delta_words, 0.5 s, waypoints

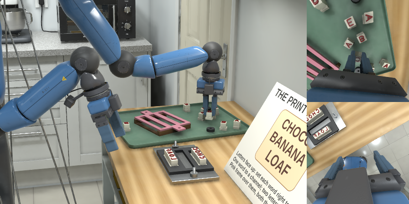R -99 512 1263, 34 94 -4, -12 0 -99, 94. L 209 611 1780, 0 100 0, 96 0 -26, 19. Base. Camera 661, 0 31 95, 100 0 0

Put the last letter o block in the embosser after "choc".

R left 1 near 1 L left 17 up 28 near 61 ccw 6 close 19 B500500500
